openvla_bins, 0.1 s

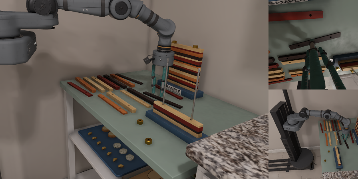R 125 10 1165, -6 94 34, 94 17 -29, 44. Base. Camera 442, 5 -94 -34

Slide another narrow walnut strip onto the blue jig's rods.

129 130 128 127 127 127 87 128 128 128
